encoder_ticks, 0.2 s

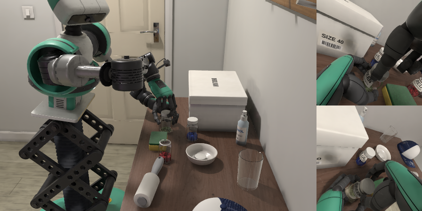R joints 104 28 -100 121 65 -108 135, 421 -69 90, 0 0 -100, 71 -70 0, 41, tips 15 20 124, 23 76 125, 6 76 125, -10 40 66, -21 39 60. L joints 27 40 -61 126 -9 -38 123, 421 -67 43, 16 -89 -42, -98 -18 -1, 44, tips 15 -19 124, 24 -78 125, 6 -78 125, -10 -40 65, -21 -39 59. Torso joints 236. Camera 486 -1212 639, -8 91 -41, 100 8 -1
3227,2362,906,3420,2788,819,3586,41,15,20,124,23,76,125,6,76,125,-10,40,66,-21,39,60,2361,2508,1359,3479,1951,1618,3444,44,15,-19,124,24,-78,125,6,-78,125,-10,-40,65,-21,-39,59,236

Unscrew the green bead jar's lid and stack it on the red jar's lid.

3228,2361,906,3420,2789,819,3586,43,15,19,124,23,75,125,6,77,125,-10,40,66,-21,39,60,2361,2508,1359,3478,1951,1618,3444,49,15,-17,124,24,-78,125,6,-78,125,-10,-40,65,-21,-39,60,236
